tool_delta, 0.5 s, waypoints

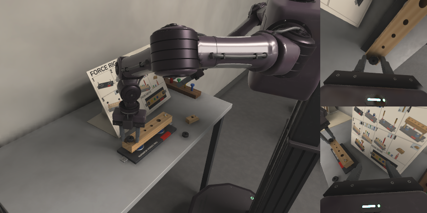R 105 526 1016, -80 58 -19, -23 0 97, 70. L -81 599 678, 0 100 0, 100 0 -7, 43. Base. Camera 684, 3 55 83, 100 -5 0

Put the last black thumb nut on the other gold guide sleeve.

R494476508500493492481 L499501474503500496527 B500500500
